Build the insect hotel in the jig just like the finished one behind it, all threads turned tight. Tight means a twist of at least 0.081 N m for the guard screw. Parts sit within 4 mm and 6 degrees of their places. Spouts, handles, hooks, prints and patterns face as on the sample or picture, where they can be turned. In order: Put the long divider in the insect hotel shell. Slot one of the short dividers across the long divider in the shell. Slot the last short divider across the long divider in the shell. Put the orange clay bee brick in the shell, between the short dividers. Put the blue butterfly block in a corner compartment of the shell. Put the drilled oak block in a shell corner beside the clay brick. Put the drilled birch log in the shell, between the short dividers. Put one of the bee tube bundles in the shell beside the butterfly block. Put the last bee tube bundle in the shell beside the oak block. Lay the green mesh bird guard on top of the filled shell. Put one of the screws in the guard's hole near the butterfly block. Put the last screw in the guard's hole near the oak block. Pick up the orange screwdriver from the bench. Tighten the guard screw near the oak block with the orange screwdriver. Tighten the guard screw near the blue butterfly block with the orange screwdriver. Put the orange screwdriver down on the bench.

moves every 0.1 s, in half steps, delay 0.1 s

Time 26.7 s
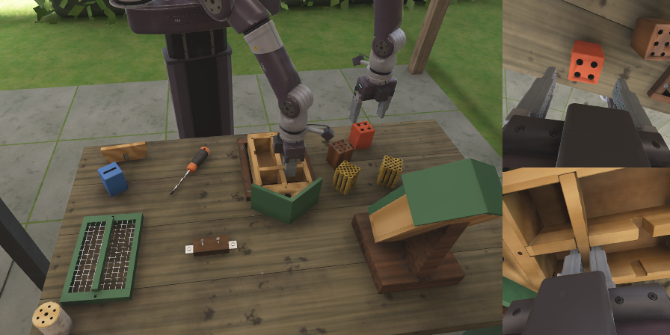C546 R529683423500600500488500599026e489576452 L588668463500600500404500474078e567546482

R500496500
R499488502
R499478502
R493460502
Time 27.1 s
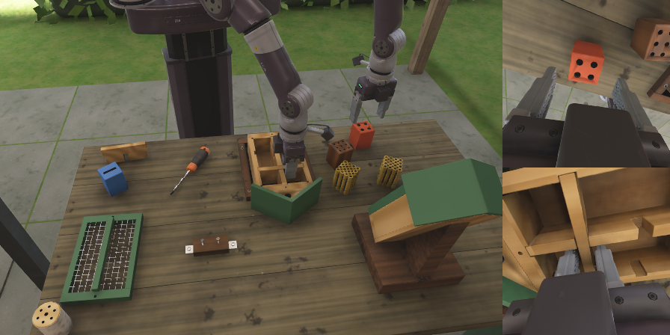C546 R529682423500600500488500599026e489575452 L588668463500600500404500474078e567546482

R488440503
R470440507500498500503
R440456513
R414474519
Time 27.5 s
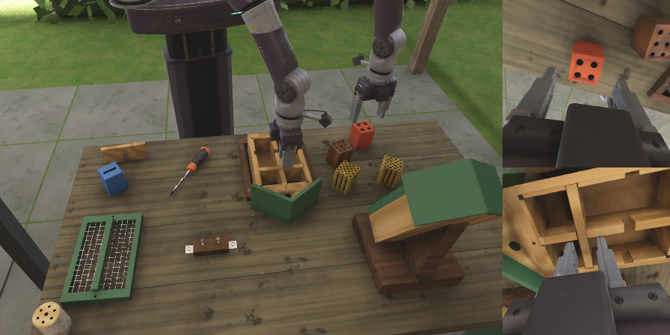C546 R523671424501600499487501599029e488558451 L588668463500600500404500474078e567546482

R399486522502498501503
R392492525500496503506
R391494524
R389496522500498500500
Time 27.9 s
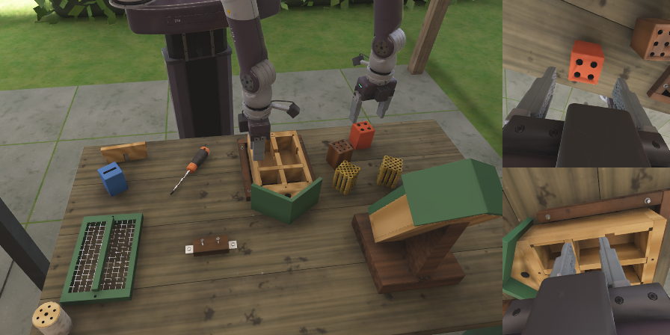C546 R504669428500600499485501599035e483549449 L588668463500600500404500474078e567546482

R391498524500498500500
R389498525502496501504
R389498525
R389500522
